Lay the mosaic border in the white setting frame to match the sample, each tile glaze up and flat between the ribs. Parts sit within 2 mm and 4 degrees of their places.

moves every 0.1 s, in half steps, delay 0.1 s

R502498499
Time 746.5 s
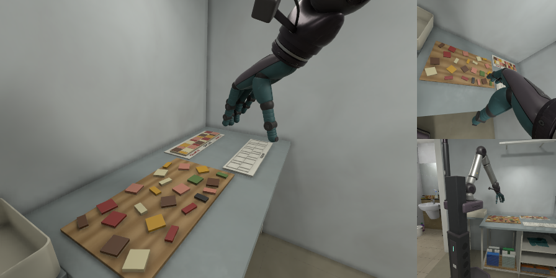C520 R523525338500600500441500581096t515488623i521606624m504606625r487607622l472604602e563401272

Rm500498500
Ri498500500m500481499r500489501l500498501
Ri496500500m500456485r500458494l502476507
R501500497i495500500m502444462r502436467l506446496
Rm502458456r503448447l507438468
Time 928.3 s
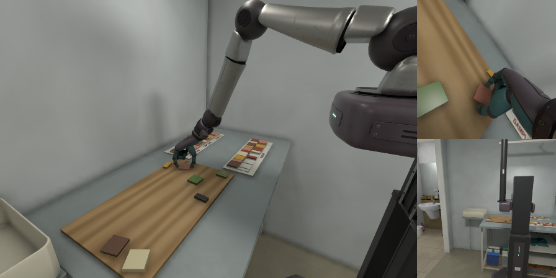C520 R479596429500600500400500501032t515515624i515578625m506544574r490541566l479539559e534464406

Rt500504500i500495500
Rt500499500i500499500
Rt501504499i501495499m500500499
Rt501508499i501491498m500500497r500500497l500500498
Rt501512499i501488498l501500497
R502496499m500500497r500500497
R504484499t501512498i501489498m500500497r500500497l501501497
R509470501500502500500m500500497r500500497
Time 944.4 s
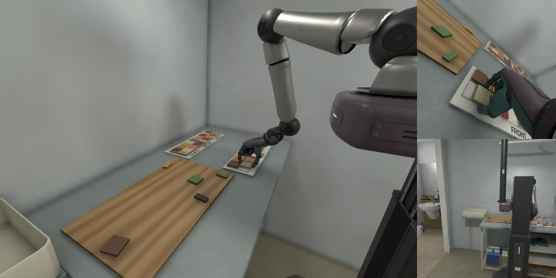C520 R548594436486599507413484547031t515515624i515577626m506545562r490543556l478542551e555464425

R495468491i500505500m500499508r500498507l501498506
R474456471500498500500t501500500m500500507r500500504l500500503
R449452447499496498500i500498500m500500505r500500504l500501503
R429458422499494496500i500499500r500500502l500500502
R415466408499494496500r500500502
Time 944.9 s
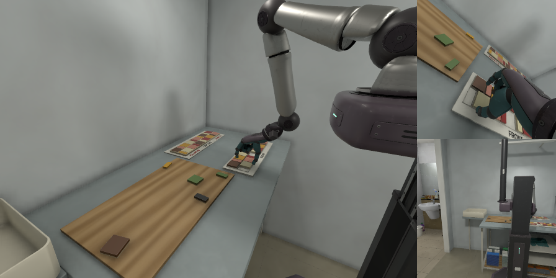C520 R544587432486599507413484546040t515509624i515585626m506544573r490541563l478540557e553457421

R411476401499492496500
R409482401497492497500r500500501l501500501
R409486401497492497500r500499501l501500501
R409488401499494496500e441476410
R408490399499494496500r500499501l500499501e443480403
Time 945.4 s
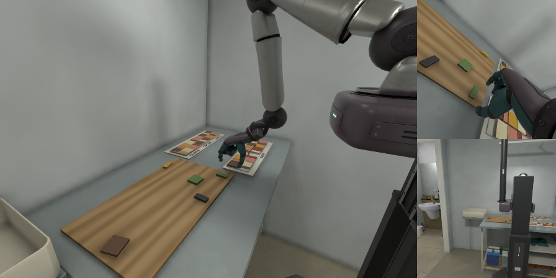C520 R524582410489599505410488541039t515510624i515584626m506543574r490541565l479540559e540448405

R408494399499494496500
R408496399499492496500
R409496401499492496500
R409498401499492496500
R409500401497494497500
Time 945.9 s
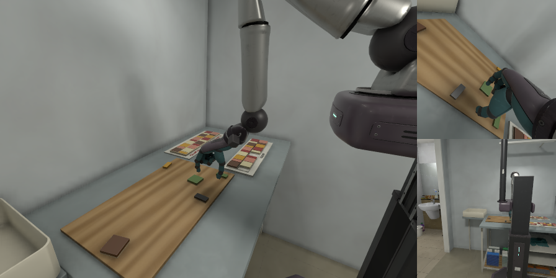C520 R503581388492600504407491536039t515510624i515584626m506543574r490540566l478539560e529444383

R409502401497494497500
R409502401499494496500
R409504401499492496500
R409506401499492496500
R410508403499492496500
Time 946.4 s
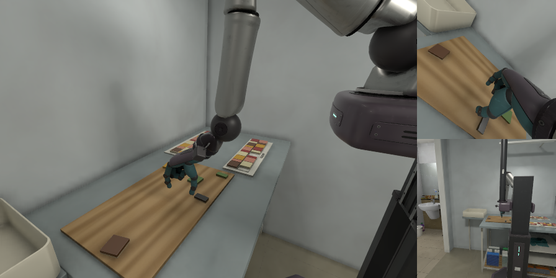C520 R482582365495600502405495532039t515510624i515584626m506543574r490540566l478539560e523445362

R410510403499494496500
R410514403499494496500
R413518406499494498500
R422520414499494498500
R434522427499494498500
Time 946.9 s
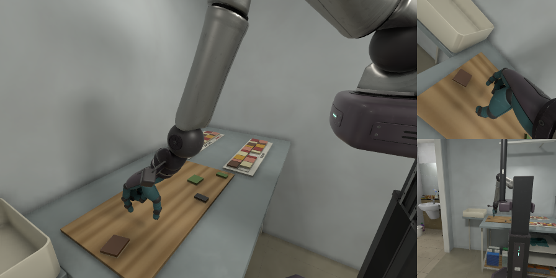C520 R461585344499600501404499527039t515510624i515584626m506543574r490540566l478539560e521451339

R452522444
R469524462500496500500
R483520480
R494516494
R501508502
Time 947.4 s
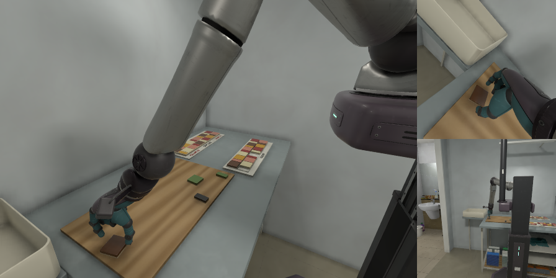C520 R450591331500600500403500523039t515510624i515584626m506543574r490540566l478539560e522463322

hold
hold
R503498501
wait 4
R505496503
hold
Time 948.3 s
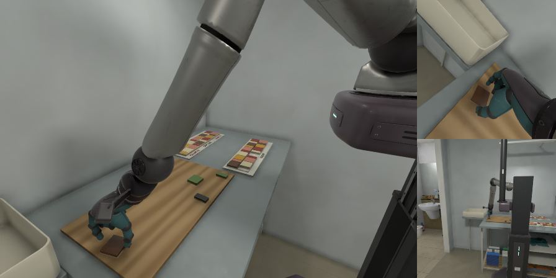C520 R450592331500600500403500523039t515510624i515584626m506543574r490540566l478539560e522464322

hold
hold
R503514503t499504500i500496500
R503526503500502500500
R503524503t500504500i500496500
R503512501t500504500i500495500
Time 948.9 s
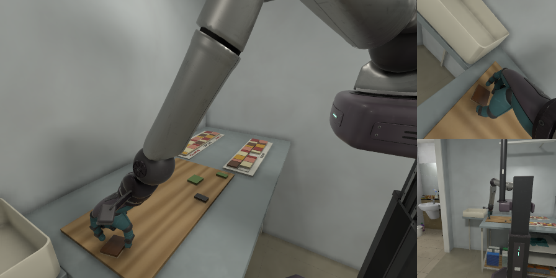C520 R450594332500600500403500524035t515512624i515581626m506543574r490540566l478539560e521466323

R503502501i500495500
Rt500504500i500495500
Rt500504500i500494500
Rt500504500i500494500
Rt500502499i500497499
Rt501506499i501493498m500500499r500500498l501500499
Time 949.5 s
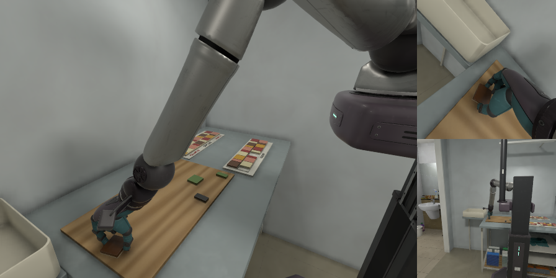C520 R450596332500600500403500524028t515517625i515575626m506543574r490540566l478539560e521467322

Rt501511498i501489497m500500497r500500497l501500497
R503496501t501512498i501489498
R505484503t501513498m500500497r500500497l501500497
R509470510m500500497r500500497l501501497
R527458531499502503500t501512499i502489499m500500497
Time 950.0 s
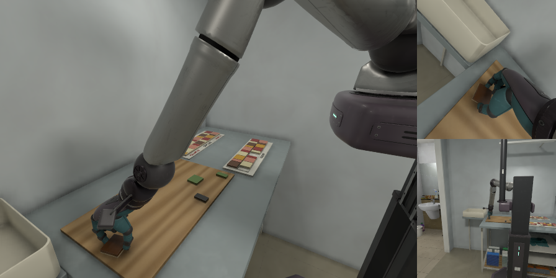C520 R450595332500600500403500524026t515518624i515574625m506544570r490540562l479539556e521467323

R548454556501504502500m500500497r500500497l500500498
R568458579501504502500t500511499i501488498m500500497r500501497l500500498
R579466588501504502500
R585474594499504504500m500500497r500501498l500501498
R588478596499504504500
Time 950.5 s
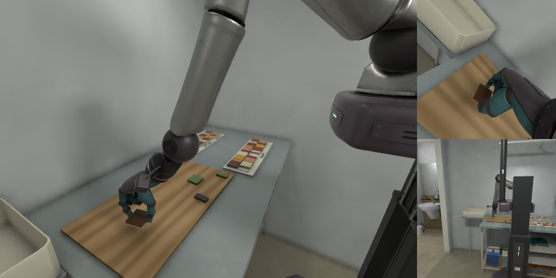C520 R462586347498600501404498527026t515517625i515574625m506544566r490541558l479540553e520453340

R588484597501506502500
R588486597501506502500i502489498m500501498r500501499l500501499
R587488598501506502500
R587490600501506504500
R587492600r499501499
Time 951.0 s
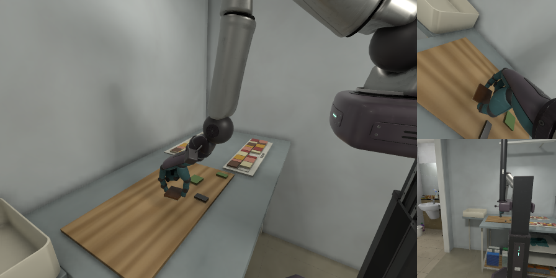C520 R482583368496600502405495531027t515517625i515573625m506545563r490542557l478541551e523446364

R589494599501506504500
R589496599
R589496599499506504500
R587496600499506504500
R589498599501506504500
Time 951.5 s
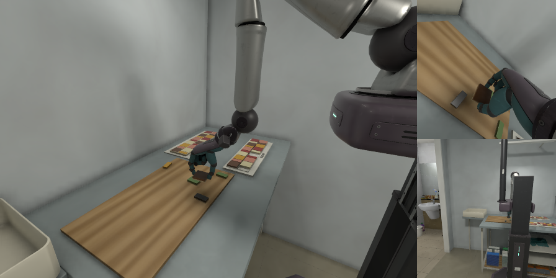C520 R501582391493600503407492535027t515517625i515573625m506545563r490542556l478541551e530445385

R589500599501506502500
R589500599501506502500
R587500600501506502500
R587502600501504504500
R587504600501504504500
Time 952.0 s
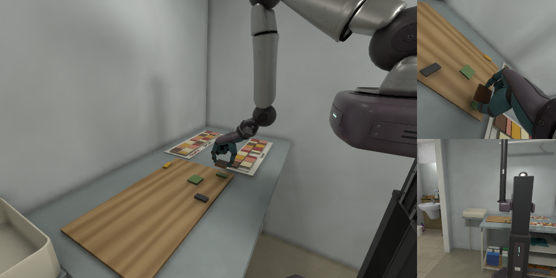C520 R520582414491600504408490539027t515517625i515573625m506545563r490542556l478541551e542446405

R588504597501506504500
R587504598501506504500
R588506597501506504500
R587508598503506503500
R587510598503506503500
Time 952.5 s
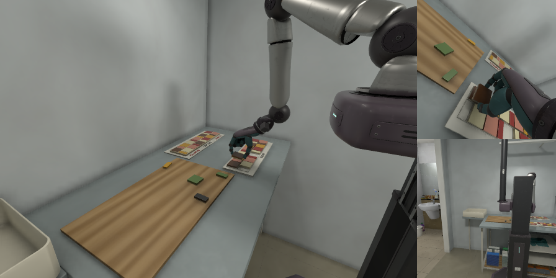C520 R539583436488599505410487542027t515517625i515573625m506545563r490542556l478541551e558448421

R586512596
R583516593501506502500
R575518583t502512498r500501499
R562520568501504502500
R548518552503504501500
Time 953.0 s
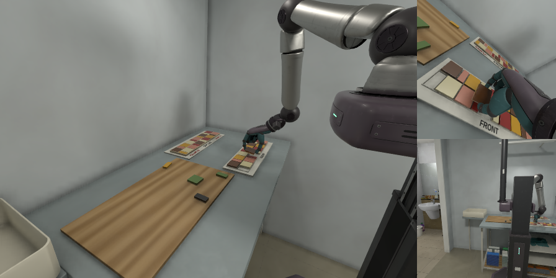C520 R555586455487599506412485546027t515517625i515574625m506545563r490542556l478541551e573454431

R535518535
R519516521503502501500
R511514509
hold
hold
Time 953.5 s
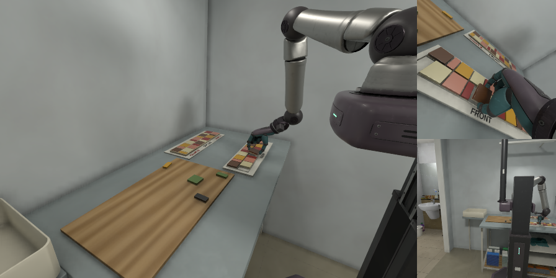C520 R563591464486599507413484547027t516518624i515574625m506545563r490543556l478541551e578460434

hold
hold
hold
R499498496
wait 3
R499506498500498500500
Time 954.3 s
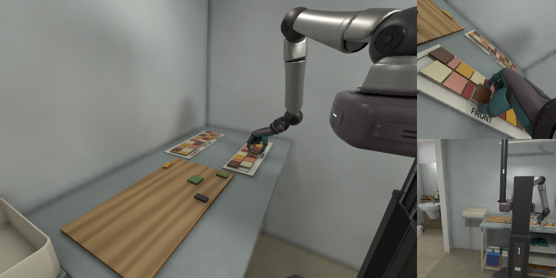C520 R562591464486599508413484547027t516518624i515574625m506545563r490543556l478541551e578460435

R501510497
R501512497500498500500
R502508499t500512498
R501506497
hold
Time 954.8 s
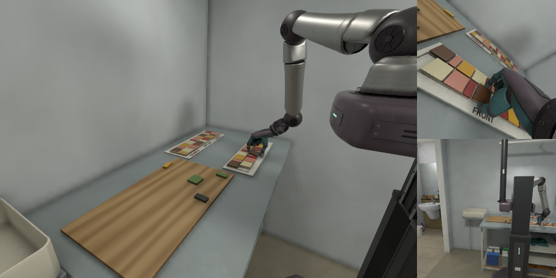C520 R562593464486599507413484546027t515518624i515574625m506545563r490543556l478541551e578462435

hold
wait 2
R502502499t500506499i500494499
Rt501500500i500499500
Rt500498500i500502500
Rt500496500i500504500
